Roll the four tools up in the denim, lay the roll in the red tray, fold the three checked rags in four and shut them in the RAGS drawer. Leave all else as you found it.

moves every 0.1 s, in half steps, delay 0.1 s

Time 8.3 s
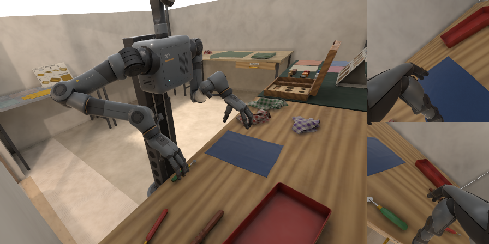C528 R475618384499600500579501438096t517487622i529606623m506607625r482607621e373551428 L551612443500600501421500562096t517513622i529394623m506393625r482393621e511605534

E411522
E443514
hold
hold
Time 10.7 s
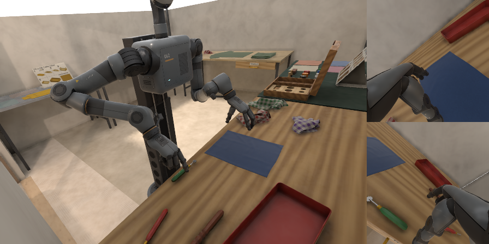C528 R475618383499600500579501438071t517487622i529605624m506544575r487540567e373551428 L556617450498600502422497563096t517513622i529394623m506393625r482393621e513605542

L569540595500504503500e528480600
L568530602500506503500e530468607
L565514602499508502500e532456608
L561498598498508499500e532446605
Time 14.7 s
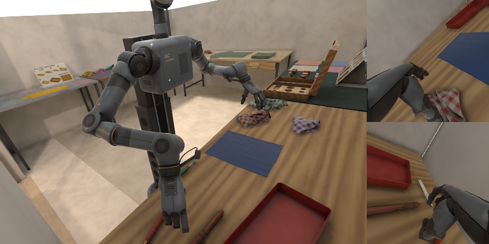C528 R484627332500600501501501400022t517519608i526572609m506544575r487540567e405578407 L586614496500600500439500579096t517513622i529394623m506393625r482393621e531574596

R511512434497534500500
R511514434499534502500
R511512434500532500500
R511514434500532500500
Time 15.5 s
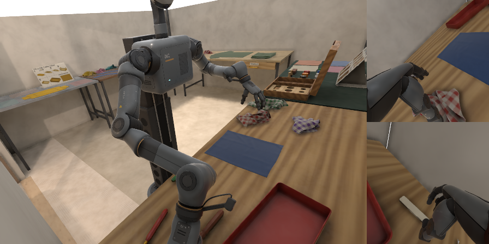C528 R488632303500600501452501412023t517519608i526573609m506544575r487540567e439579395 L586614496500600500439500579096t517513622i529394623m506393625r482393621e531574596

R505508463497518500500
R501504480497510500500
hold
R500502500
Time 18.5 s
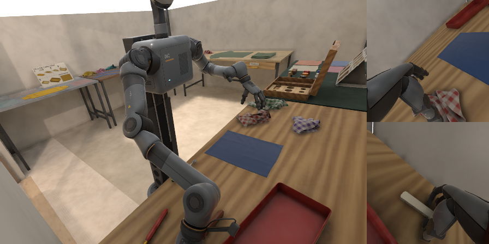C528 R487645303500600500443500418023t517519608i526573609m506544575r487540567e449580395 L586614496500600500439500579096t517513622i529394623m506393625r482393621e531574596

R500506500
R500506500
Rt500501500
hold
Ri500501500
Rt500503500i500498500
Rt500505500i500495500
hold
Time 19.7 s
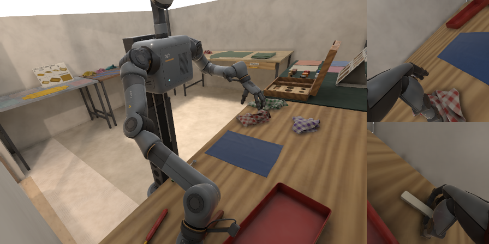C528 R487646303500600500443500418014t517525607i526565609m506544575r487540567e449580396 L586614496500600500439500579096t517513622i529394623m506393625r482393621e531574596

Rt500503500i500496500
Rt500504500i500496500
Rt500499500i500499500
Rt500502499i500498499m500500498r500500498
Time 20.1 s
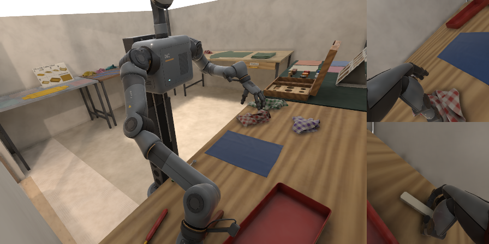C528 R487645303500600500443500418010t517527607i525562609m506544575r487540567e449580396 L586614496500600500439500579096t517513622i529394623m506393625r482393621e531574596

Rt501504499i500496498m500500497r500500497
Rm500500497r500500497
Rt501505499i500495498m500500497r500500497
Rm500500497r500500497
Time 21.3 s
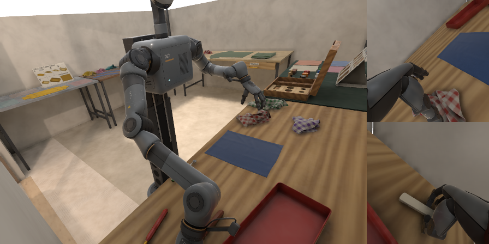C528 R487644303500600500443500418008t517528607i525562608m506544565r487541557e449580395 L586614496500600500439500579096t517513622i529394623m506393625r482393621e531574595

R498482499e490492494
R498482499e490492494
R500484500e491496495
R500484500
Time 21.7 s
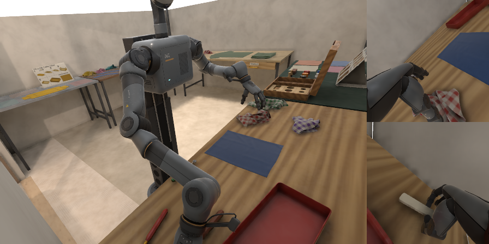C528 R487640303500600500443500418008t517528607i525562609m506544564r487542557e446579395 L586614496500600500439500579096t517513622i529394623m506393625r482393621e531574595

R500482500
R500482500
R499484502
R500488500
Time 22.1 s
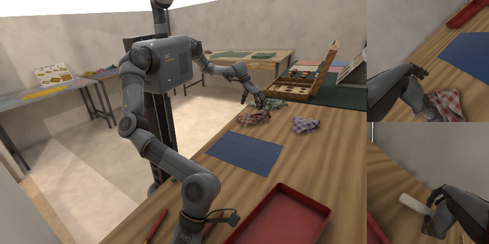C528 R487636303500600500443500418008t517528607i525562609m506544564r487542557e445578394 L586614496500600500439500579096t517513622i529394623m506393625r482393621e531574595

R500492500
hold
R500500500
hold
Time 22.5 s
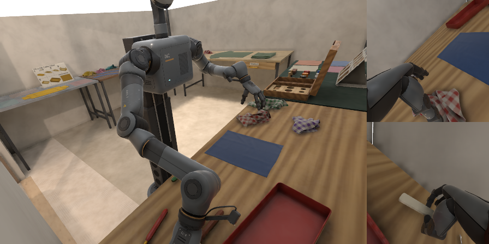C528 R487634303500600500443500418008t517528607i525562609m506544564r487542557e444578394 L586614496500600500439500579096t517513622i529394623m506393625r482393621e531574595

hold
R499490504
R497478510500498500500
R496466517500494500500
R495462525500492500500
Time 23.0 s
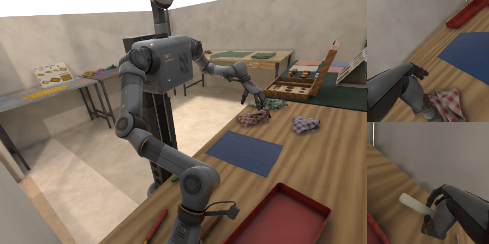C528 R487631304500600500444500417008t517528607i525562609m506544564r487542557e442578394 L586614496500600500439500579096t517513622i529394623m506393625r482393621e531574596

R497468531500490500500
R500478537502490501500
R508486543502486501500
R516492553500484500500
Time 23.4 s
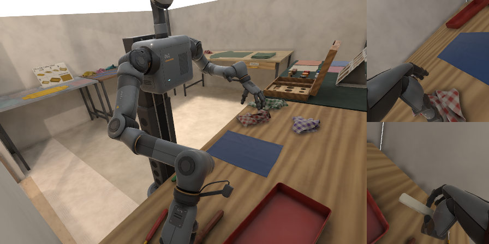C528 R487624311500600500450500413008t517528607i525562609m506544564r487542557e435580396 L585614496500600500439500579096t517513622i529394623m506393625r482393621e531574595

R521496565500482500500
R526498574501478498500e465512520
R532498580501476498500e466510518
R536496585502474501500e472510521
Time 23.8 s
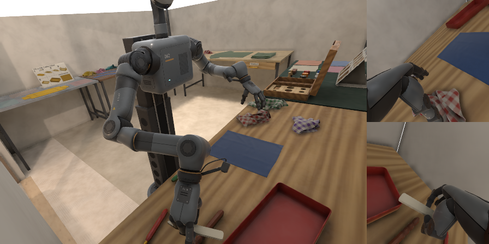C528 R492623326500600500464500407008t517528607i525562609m506544564r487542557e427583400 L586614496500600500439500579096t517513622i529394623m506393625r482393621e531574596

R540498592502472501500e479512522
R545498596500472500500e485512521
R548500598500472500500e489512519
R547500597500472500500e494512516
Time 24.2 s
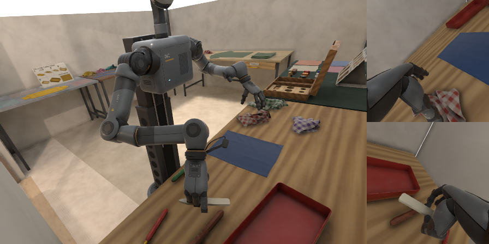C528 R501622346500600499484499401008t517528607i525562609m506544564r487542557e422585405 L586614496500600500439500579096t517513622i529394623m506393625r482393621e531574596

R548502595503470500500e498512514
R546502594503470500500e504510511
R545502590500472500500e506508508
R546502586500474500500e510510506
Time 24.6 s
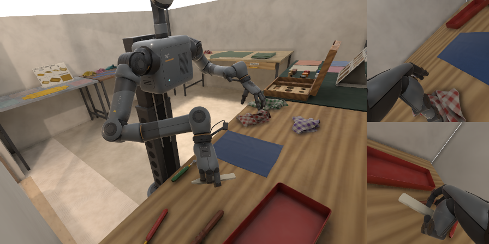C528 R511621366500600500506500400008t517528607i525562609m506544564r487542557e421588408 L586614496500600500439500579096t517513622i529394623m506393625r482393621e531574595

R546502586503472500500e516510506
R547506587503470500500e519510505
R550508589500470500500e523510507
R552510594500470500500e530512507
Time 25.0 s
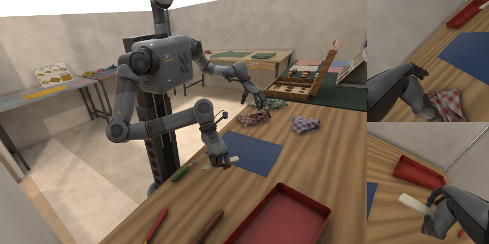C528 R521622385500600500527500404008t517528607i525562609m506544564r487542557e424590410 L586614496500600500439500579096t517513622i529394623m506393625r482393621e531574596

R555512596501468498500e533514507
R555516596501466498500e538514508
R555516593500468500500e539512509
R552518591500470500500e543510510
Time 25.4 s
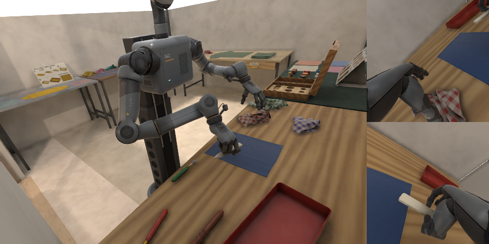C528 R533625406500600500549500413008t517528607i525562609m506544564r487542557e432593411 L586614496500600500439500579096t517513622i529394623m506393625r482393621e531574596

R548520585501470498500e541510511
R546522578503472500500e538510511
R541522569503476500500e538506511
R538522561501480498500
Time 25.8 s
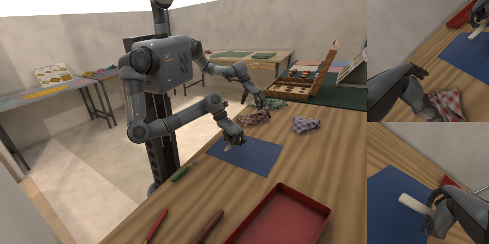C528 R544628424500600500567500425008t517528607i525562609m506544564r487542557e441595414 L586614496500600500439500579096t517513622i529394623m506393625r482393621e531574595

R530522549500484500500
R521522534500488500500
R516524524501490498500
R511526517501494498500
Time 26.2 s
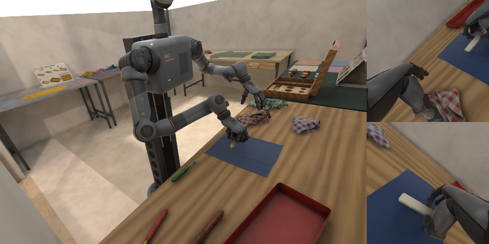C528 R550633433500600500574500433008t517528607i525562609m506544564r487542557e447596416 L586614496500600500439500579096t517513622i529394623m506393625r482393621e531574596

R510530513501496498500
R508532509500496500500
R505528507
R503520503
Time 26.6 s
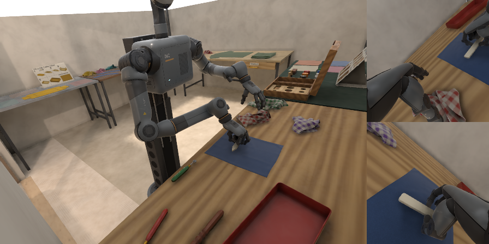C528 R552639436500600500577500436008t517528607i525562609m506544564r487542557e449597418 L586614496500600500439500579096t517513622i529394623m506393625r482393621e531574596

R500512500
hold
hold
hold
R500506500500504500500
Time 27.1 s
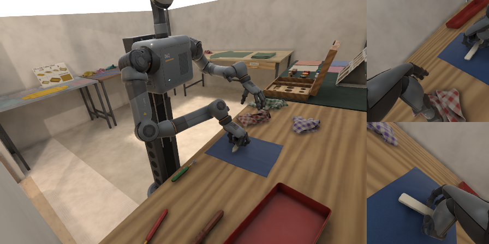C528 R552641436500600500577500436008t517528607i525562609m506544564r487542557e449597418 L586614496500600500439500579096t517513622i529394623m506393625r482393621e531574595

R500510500500506500500
R500512500500508500500
R500512500500510500500
R500512500500510500500
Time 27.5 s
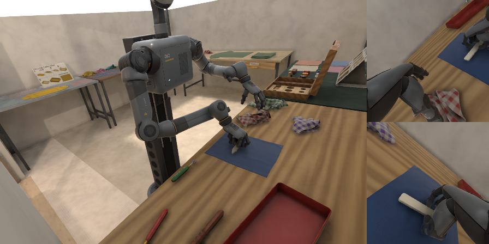C528 R552643436500600500574500432008t517528607i525562609m506544564r487542557e449598419 L586614496500600500439500579096t517513622i529394623m506393625r482393621e531574595

R500510500500508500500
hold
hold
hold
Rt501502500i500497499
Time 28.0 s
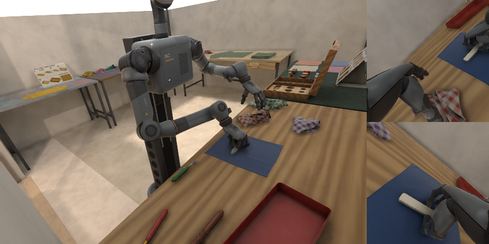C528 R552644436500600500570500429008t517528607i525562609m506544564r487542557e450598421 L586614496500600500439500579096t517513622i529394623m506393625r482393621e531574596

Rt499500500i500499500
Rt500499500i500501500
Rt500498500i500502500
Rt500497500i500502499
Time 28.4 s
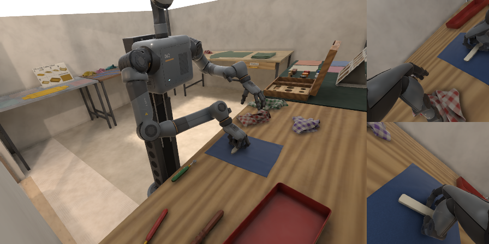C528 R552644436500600500570500429009t517528608i525563610m506544564r487542557e450598421 L586614496500600500439500579096t517513622i529394623m506393625r482393621e531574596

Rt500497500i500503499
Rt500492501i501509500m500500504r500499504
Rt501493499i501509500m500500506r500498506
Rt501496499m500500506r500498506
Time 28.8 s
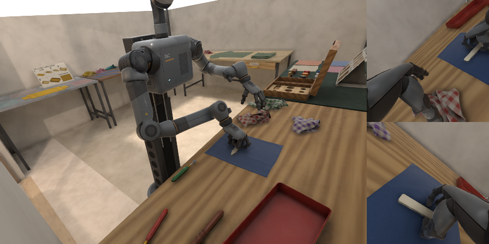C528 R552644436500600500570500429016t517523608i526567609m506544565r487542558e450598421 L586614496500600500439500579096t517513622i529394623m506393625r482393621e531574596

Ri500503500m500500506r500499505
Rm500500505r500500504
hold
hold
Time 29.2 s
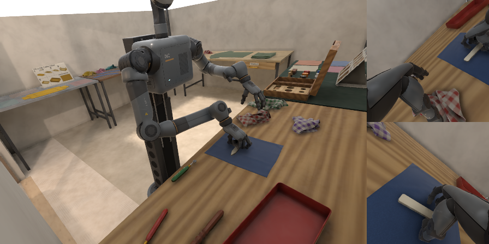C528 R552644436500600500570500429024t518519607i526574609m506544573r487540565e450598421 L586614496500600500439500579096t517513622i529394623m506393625r482393621e531574596

Rr500500501
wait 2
R500492500
R500480500e502496491
R498474499e503496490
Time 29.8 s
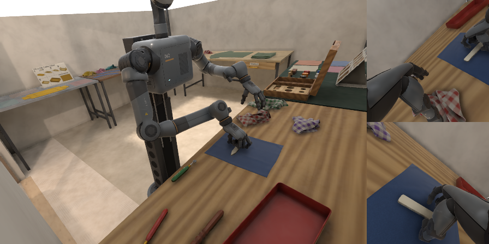C528 R552642436500600500570500429024t518519607i526574609m506544575r487540567e450598421 L586614496500600500439500579096t517513622i529394623m506393625r482393621e531574596

R500474500e502498494
R500474500e504498498
R500476500e504498498
R500488500e503498497
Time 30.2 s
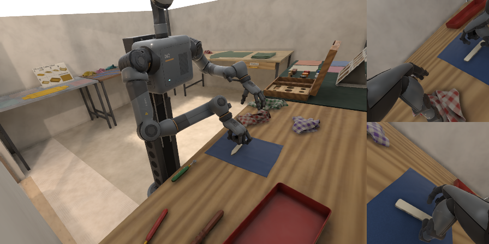C528 R552636436500600500570500429024t518519607i526574609m506544575r487540567e450598420 L586614496500600500439500579096t517513622i529394623m506393625r482393621e531574596

R500498500
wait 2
Rt500499501i500501502m500500501
Rt500495508i500508510m500501512r500499505
Rt499485515i501519515m500510532r500501524
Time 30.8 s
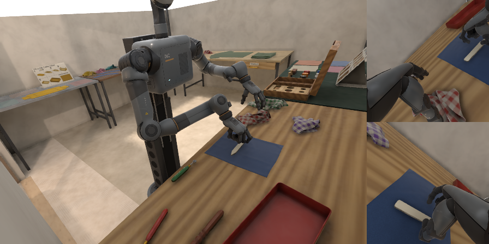C528 R552635436500600500570500429024t518519607i526574609m506544575r487540567e451597419 L586614496500600500439500579096t517513622i529394623m506393625r482393621e531574596

Rt499474513i502525511m500538545r499528549
Rt500476506i502519504m500559535r496555548
Rm500551516r495563526
Ri501505499m500525501r497535506
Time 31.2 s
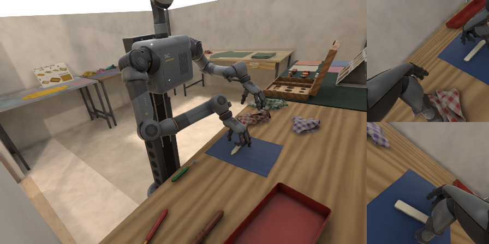C528 R552635436500600500570500429079t516494623i529601624m506578623r486564617e451597419 L586614496500600500439500579096t517513622i529394623m506393625r482393621e531574595

Rt500497499m500510499r498517498
Rr499507498
R497500497t500509501i499492501m500495500r500500499
R490494484t500515502i499486501m500487500r501492499
